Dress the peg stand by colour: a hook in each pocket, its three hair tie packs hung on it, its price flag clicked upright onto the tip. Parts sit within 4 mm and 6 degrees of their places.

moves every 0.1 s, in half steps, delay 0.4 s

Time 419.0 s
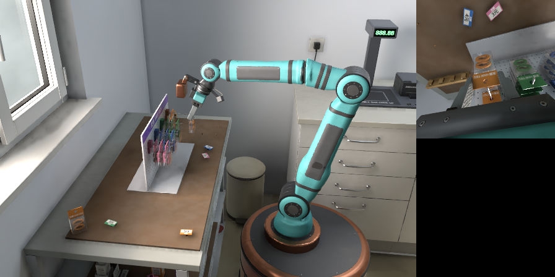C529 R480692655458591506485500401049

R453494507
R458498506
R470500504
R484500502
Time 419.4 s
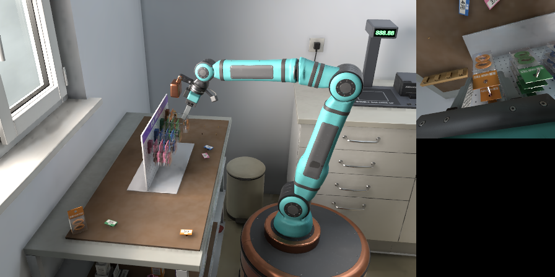C529 R473692656458591506486499401049

hold
hold
hold
R502498500500500500521
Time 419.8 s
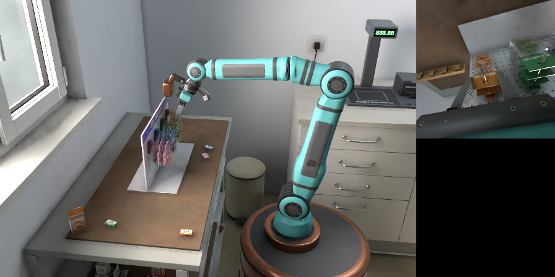C529 R465691658458591505486499401049

hold
hold
hold
hold
hold
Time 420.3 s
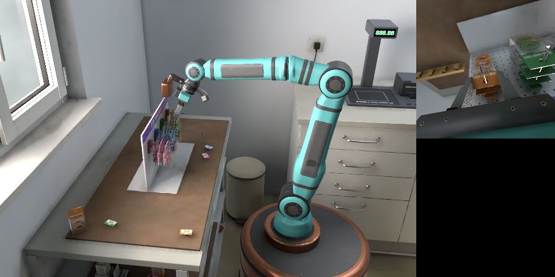C529 R464692658458591506486499401050

R502496498
R508484497
R516468496
R525440492502498500500
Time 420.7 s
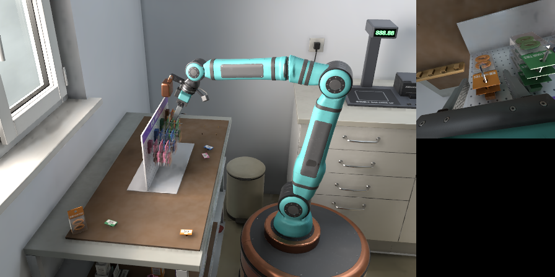C529 R464692658458591505486499401070

R526418482502494500500
R508408458506480497500
R483412434508466497500
R450424409510452495500
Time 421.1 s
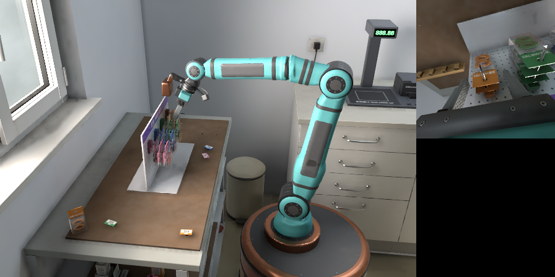C529 R465690657458591505486499401070

R429436391510444496500
R413448380508442496500
R405460375506442499500
R401472374504442499500
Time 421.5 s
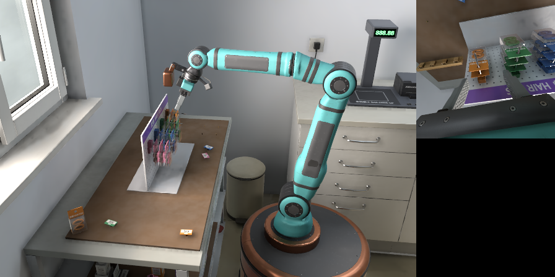C529 R467676652458591504495502400070

R401484374502442499500
R400498374503442499500
R402508373504442497500
R404520371504442498500
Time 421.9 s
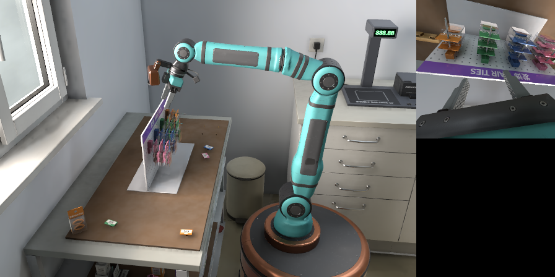C529 R455667635461592497524507403070

R408530370505442496500
R415540372507440495500
R420548371507440493500
R426554372506438492500
